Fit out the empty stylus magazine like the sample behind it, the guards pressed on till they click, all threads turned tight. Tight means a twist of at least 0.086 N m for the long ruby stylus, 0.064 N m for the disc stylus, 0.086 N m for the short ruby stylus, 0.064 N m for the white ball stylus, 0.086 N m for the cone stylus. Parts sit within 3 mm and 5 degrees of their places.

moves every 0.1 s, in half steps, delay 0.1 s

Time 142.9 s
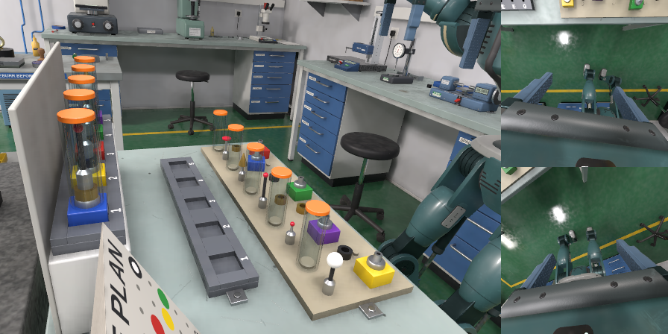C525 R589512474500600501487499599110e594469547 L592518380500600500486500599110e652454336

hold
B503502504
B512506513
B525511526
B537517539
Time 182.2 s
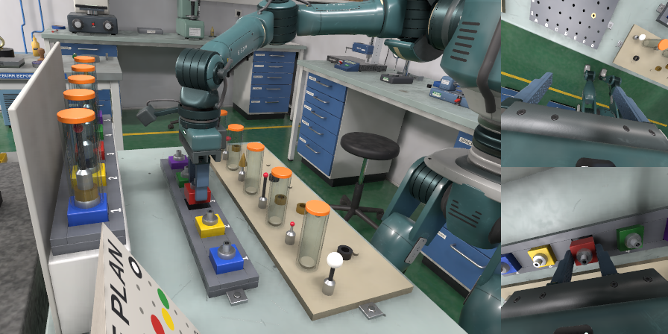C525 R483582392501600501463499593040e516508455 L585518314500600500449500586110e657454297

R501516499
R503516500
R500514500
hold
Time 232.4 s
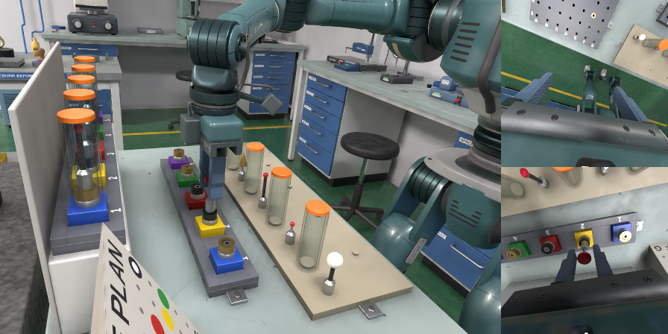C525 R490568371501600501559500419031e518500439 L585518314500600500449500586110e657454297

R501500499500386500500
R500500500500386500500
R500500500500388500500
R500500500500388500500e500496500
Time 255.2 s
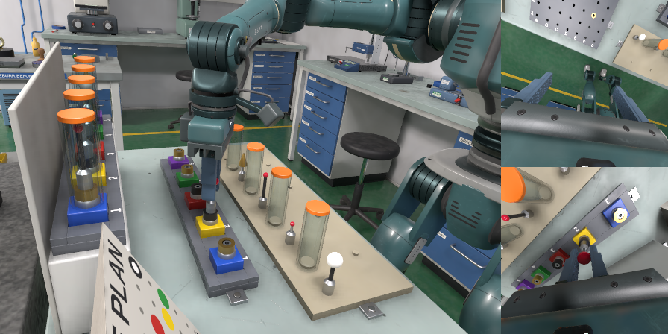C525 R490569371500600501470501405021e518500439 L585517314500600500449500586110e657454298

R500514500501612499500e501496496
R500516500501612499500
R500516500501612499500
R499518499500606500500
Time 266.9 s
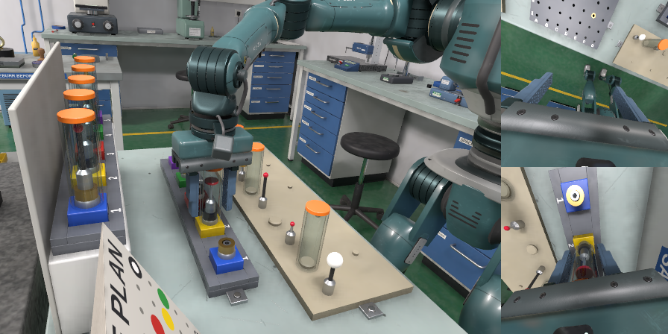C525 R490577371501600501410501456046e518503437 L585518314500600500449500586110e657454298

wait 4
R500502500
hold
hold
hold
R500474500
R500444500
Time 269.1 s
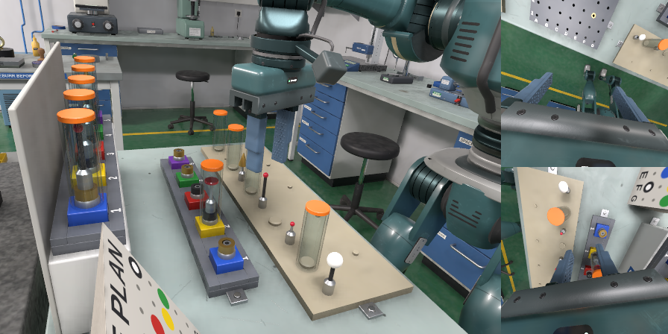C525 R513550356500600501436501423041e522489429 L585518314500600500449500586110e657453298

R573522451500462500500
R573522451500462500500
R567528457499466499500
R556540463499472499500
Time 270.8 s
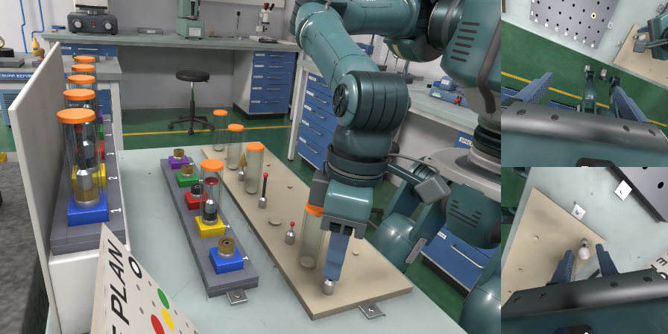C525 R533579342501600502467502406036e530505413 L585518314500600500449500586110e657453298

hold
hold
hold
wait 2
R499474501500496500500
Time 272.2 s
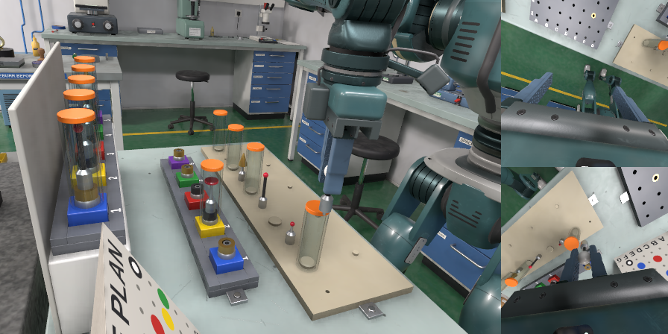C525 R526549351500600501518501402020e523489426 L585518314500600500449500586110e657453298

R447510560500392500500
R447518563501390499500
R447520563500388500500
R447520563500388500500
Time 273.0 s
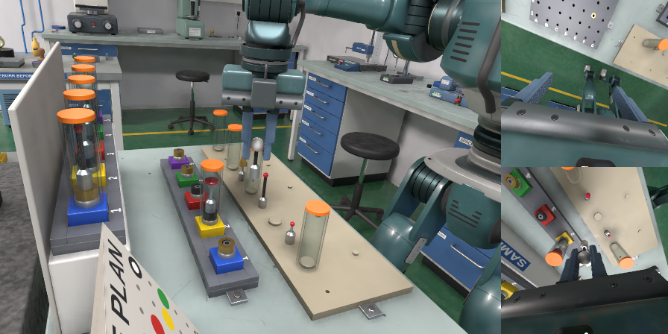C525 R504555377500600501598499522020e516494452 L585518314500600500449500586110e657454298

R447518563500388500500
R445518561500388500500
R445518561500390500500
R447518563500388500500
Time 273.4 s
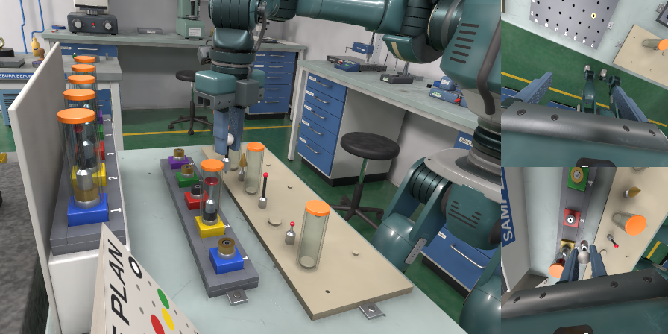C525 R492558391501600501551499586020e516497462 L585517314500600500449500586110e657454298

R448518562500388500500
R447518563500388500500
R450518560500392500500
R455514552500408500500e504502524
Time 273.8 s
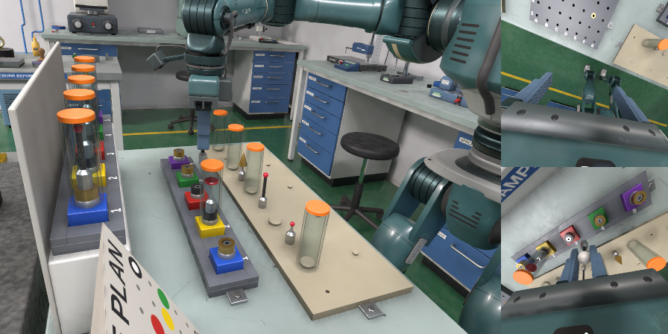C525 R481562404501600501473499596020e516500470 L585518314500600500449500586110e657454298

R467510538501430501500
R481506521501460501500
R493502507500484500500
hold
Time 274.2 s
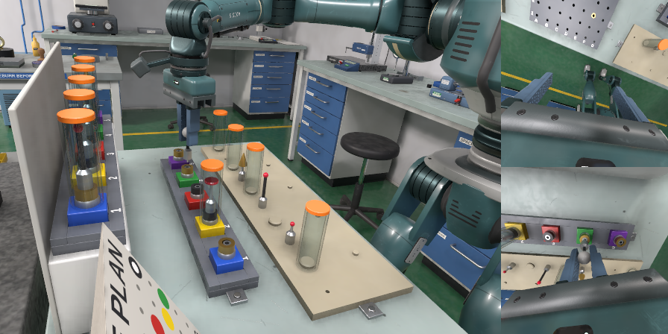C525 R475564411501600501435500576020e517500472 L585518314500600500449500586110e657453298

hold
hold
R501500499
R501504499
R503508500
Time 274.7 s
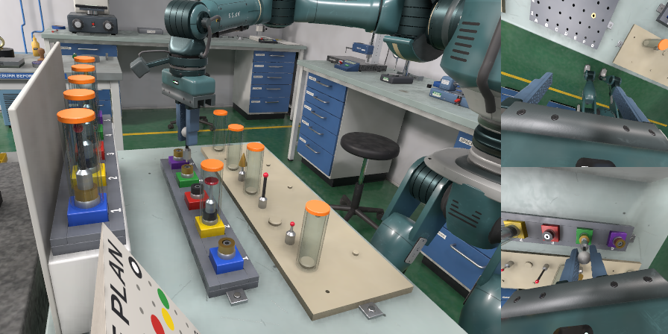C525 R475564411501600501435500576020e517500472 L585518314500600500449500586110e657453298

R501512501
R500512500
R500512500
R500512500
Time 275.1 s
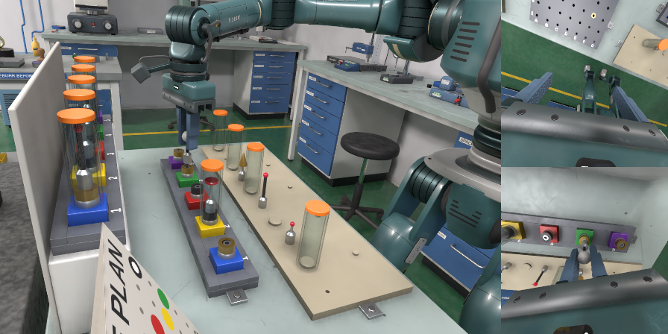C525 R476567411501600501435500576020e517501471 L585518314500600500449500586110e657453298

R500510500
hold
hold
R500502500500544500500
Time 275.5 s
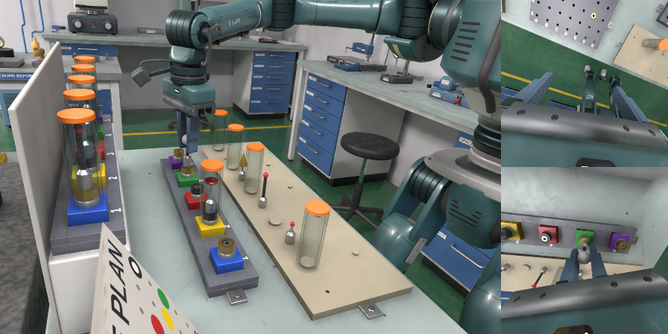C525 R476568411501600501435500576020e517502471 L585517314500600500449500586110e657453298

R500504500500590500500
R500504500500610500500
R499504499500612500500
R499504499500612500500
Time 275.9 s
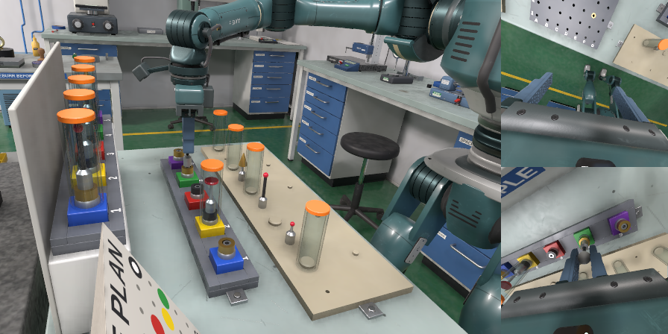C525 R476568411501600501501499600020e517502471 L585518314500600500449500586110e657453298

R499504499500612500500e500494497 Le500502500
R500504500500612500500
R499504501500612500500
R499504501500612500500
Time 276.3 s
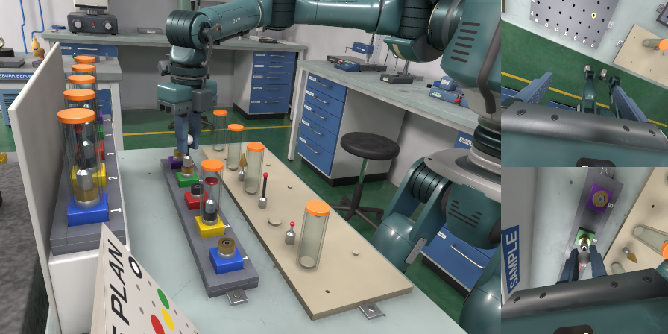C525 R476568411501600501574499567020e516501471 L585518314500600500449500586110e657453298

R499504501501612499500
R499504501501612499500
R499504501500612500500
R499504501500612500500
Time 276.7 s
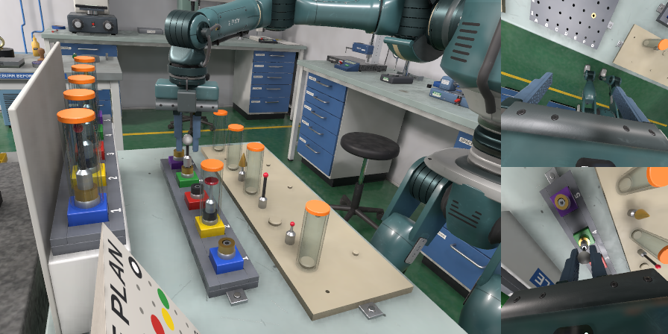C525 R475568411501600501600499492020e516502471 L585518314500600500449500586110e657453298

R499504501500610500500e499492499
R499504501503612500500
R500502503503612500500
R500502503500612500500
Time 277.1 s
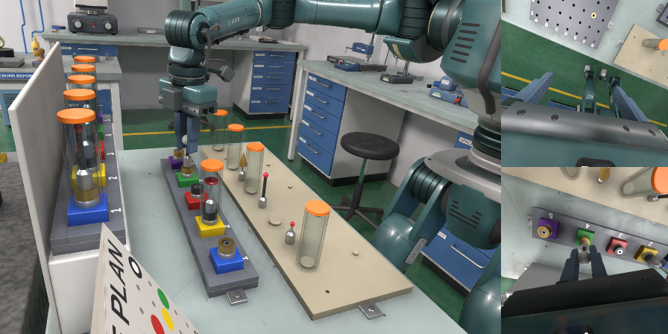C525 R475568411501600501562500422020e516501471 L585518314500600500449500586110e657454298

R500502503500612500500
R499502501500612500500
R500502500500610500500
R501502501500610500500
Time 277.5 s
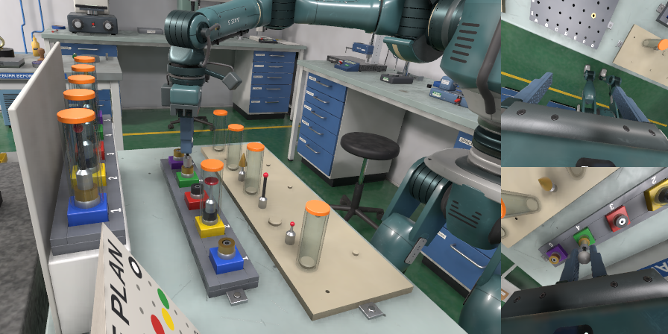C525 R475568411501600501486501401020e516501471 L585518314500600500449500586110e657454298

R501502501501612499500
R500502500501612499500e499492496
R500502500501612501500
R500502500501612501500
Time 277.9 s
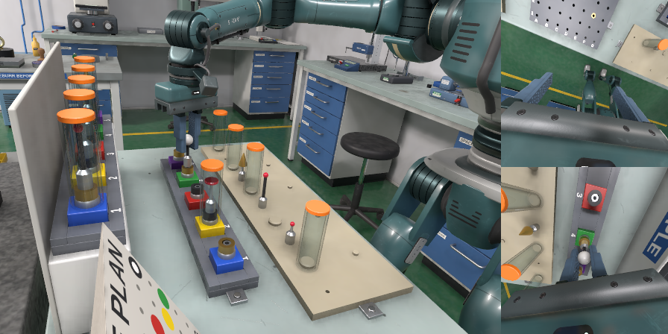C525 R475568411501600501418501442020e516500471 L585517314500600500449500586110e657453298

R500502500500612500500
R501502499500612500500
R501502499500604500500
R500502500500568500500
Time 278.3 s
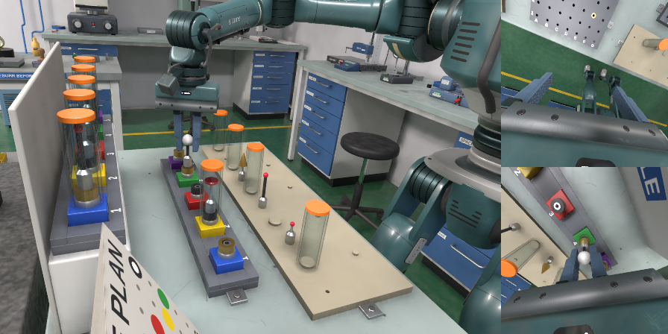C525 R475568411501600501402500518020e516500471 L585518314500600500449500586110e657453298

hold
hold
hold
R499502499500454500510
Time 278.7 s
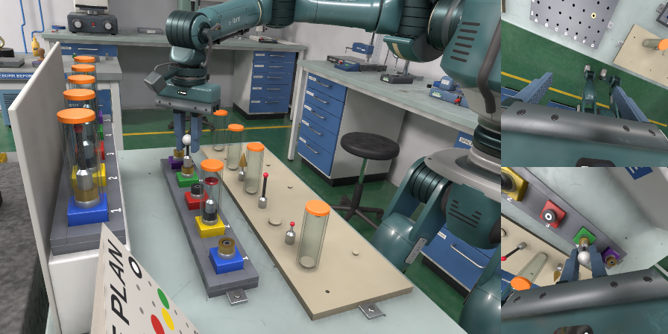C525 R476568411501600501404500530020e516500471 L585518314500600500449500586110e657453298

R499502499500408500500
R500502500499388499500
R500500500499386499500
R499498501500386500500e500498500
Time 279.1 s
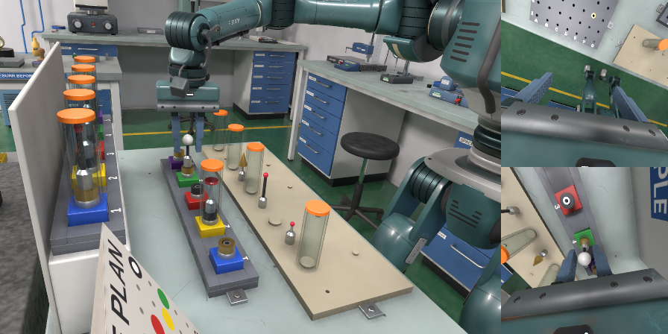C525 R475569411501600501409502458030e516501471 L585518314500600500449500586110e657453298

R499498499500386500500
R499498499500386500500
R500500500500388500500
R500500500499388501500
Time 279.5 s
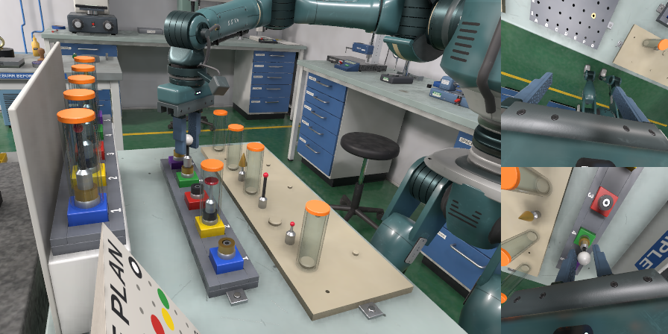C525 R475568411501600502470502405030e516501471 L585518314500600500449500586110e657453298

R500500500499386501500
R500500500500386500500e499494499
R500500500500386500500
R500498497499386499500
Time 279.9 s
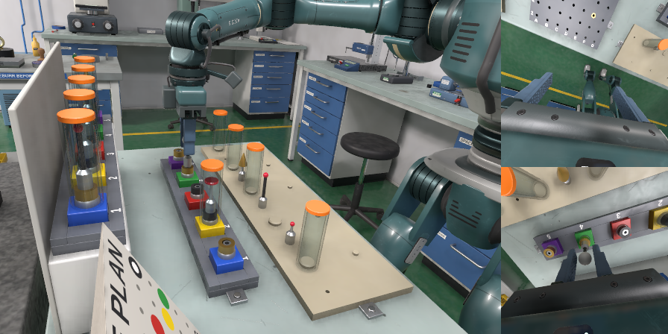C525 R475568411501600501550501414030e516501471 L585518314500600500449500586110e657454298

R501500499499386499500
R500500500500386500500
R500500500500388500500
R500500500500388500500
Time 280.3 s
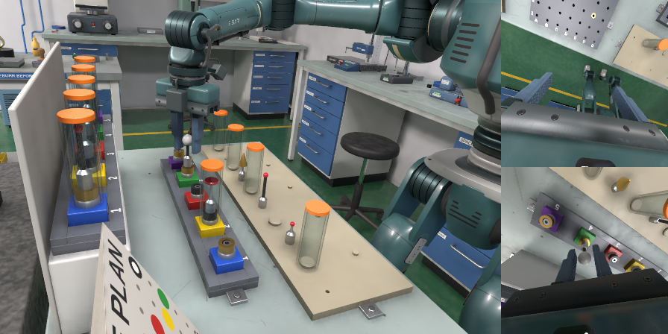C525 R475568411501600501598499479030e516502471 L585517314500600500449500586110e657454298

R500500500500386500500
R500500500500386500500
R500500500500388500500e500496500
R500500500500386500500
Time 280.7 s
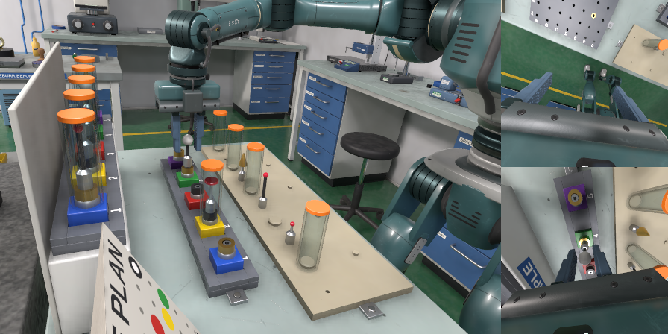C525 R475568411501600501582499558030e516502471 L585517314500600500449500586110e657454298

R500500500499386499500
R500500500499386499500
R500500500500388500500
R500500500500388500500
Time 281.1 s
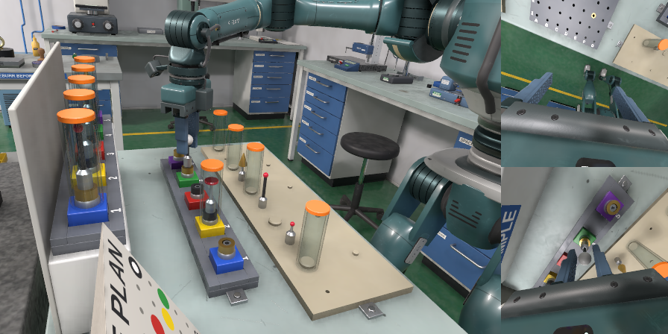C525 R475568411501600501513499599030e516502471 L585518314500600500449500586110e657453298

R500500500500386500500
R500500500500386500500e500494500
R500500500500396500488
R500498500500436500500
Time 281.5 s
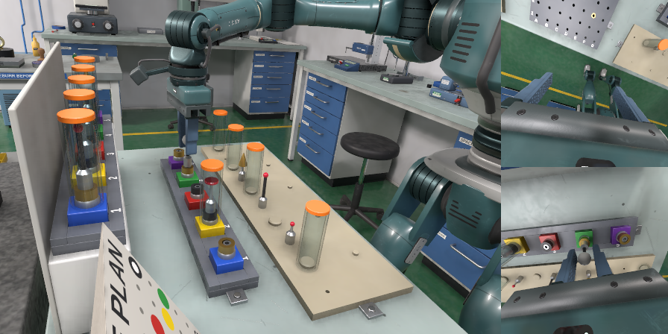C525 R475568411501600501437500577029e516502471 L585518314500600500449500586110e657453298

R500500500500488500500
R500500500500546500500
R500502500500590500500
R500502500500610500497
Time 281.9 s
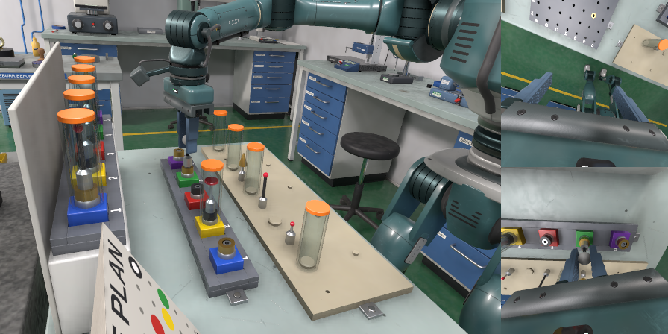C525 R475568411501600501457499590020e516502471 L585518314500600500449500586110e657453298

R500502500500612500500
R500502500500612500500
R500502500500614500500
R500504500500612500500e500494500
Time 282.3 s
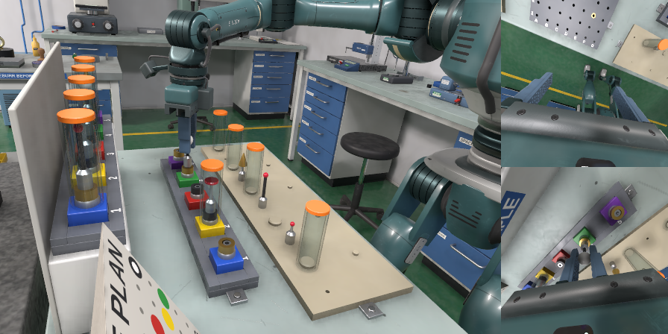C525 R475568411501600501538499593020e517502471 L585518314500600500449500586110e657453298

R500504500500612500500
R500504500500614500500
R500504500500612500500
R500504500500612500500
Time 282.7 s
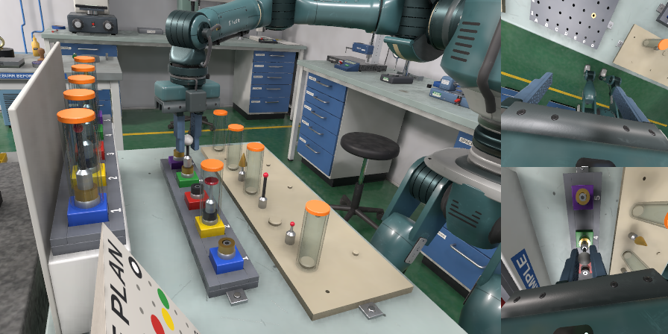C525 R475568411501600501593499536020e517502471 L585518314500600500449500586110e657453298

R500504500500612500500
R500504500501614499500
R499504499501614499500e500494497
R499504499500614500500
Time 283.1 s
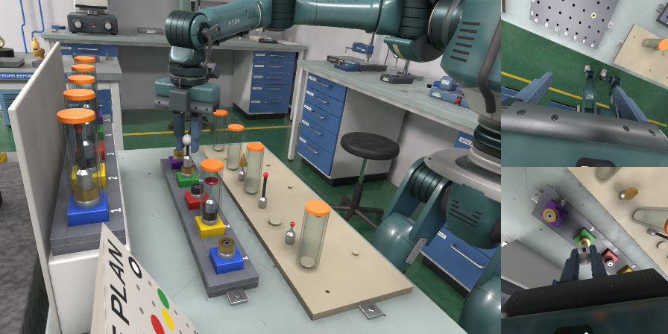C525 R475568411501600501589499455020e516501471 L585518314500600500449500586110e657454298

R500504500501612501500
R500504500500612500500
R500504500500612500500
R500504500500612500500
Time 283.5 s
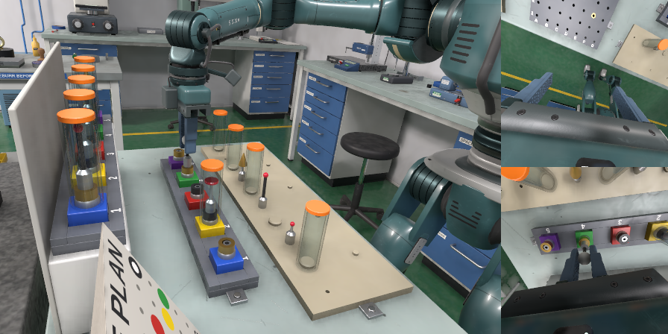C525 R475568411501600501528500404020e516501471 L585517314500600500449500586110e657454298

R500504500500612500500
R500504500501612499500
R499504501501614499500e499494496
R499504501500614500500
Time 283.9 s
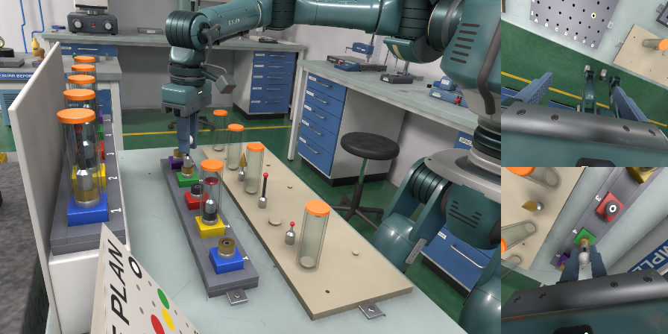C525 R475568411501600501449501414020e516501471 L585517314500600500449500586110e657454298

R499504501501612501500
R499504501500612500500
R499502501501614499500
R500502500501612499500
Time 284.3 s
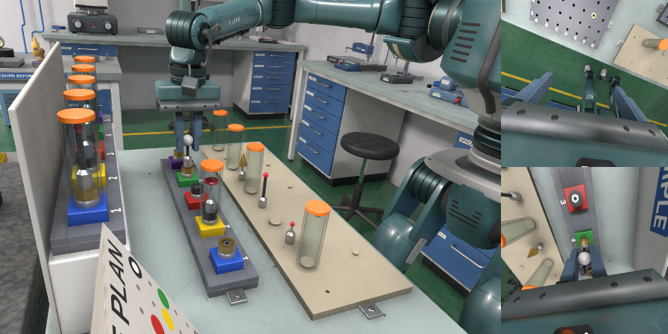C525 R475568411501600501402501480020e516501471 L585518314500600500449500586110e657453298

R500504500500604500500
R500504500500568500500
hold
hold
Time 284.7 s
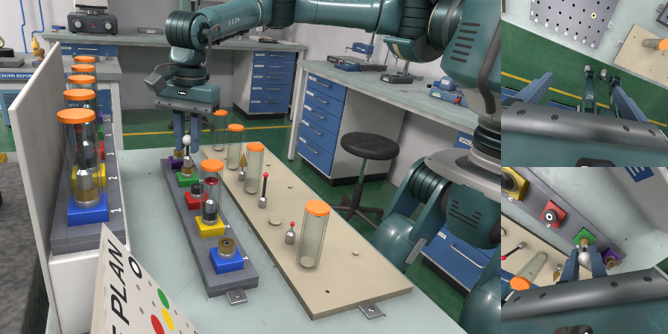C525 R475568411501600501404501530020e516501471 L585518314500600500449500586110e657453298

R500502500500500500500
hold
hold
R500502500500452500510
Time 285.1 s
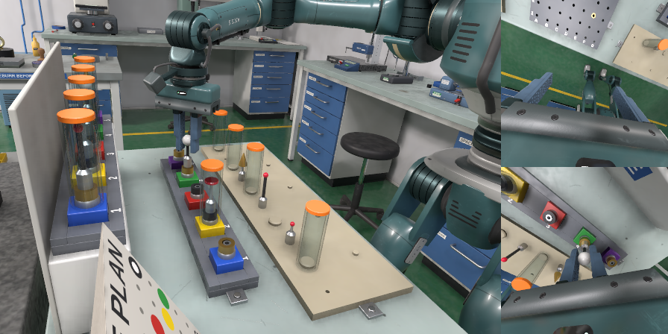C525 R475568411501600501405501530020e516501471 L585518314500600500449500586110e657453298

R500502500500406500500e499496499
R499502501500386500500
R500498500500386500500
R500500500500386500500
